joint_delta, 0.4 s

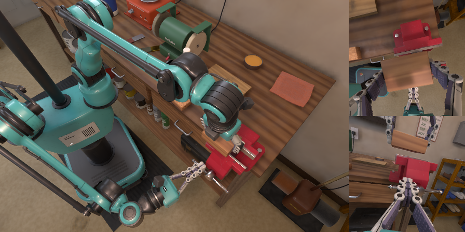R joints -24 61 131 90 68 89, 620 349 60, -4 100 0, 100 4 0, 0. L joints 18 32 91 -15 89 -95, 598 436 155, -6 25 -97, 97 23 0, 99. Torso joints 25. Camera 779 168 730, -47 27 -84, 52 85 -2

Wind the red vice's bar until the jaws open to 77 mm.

R512667420497519503500 L500504499500500500491
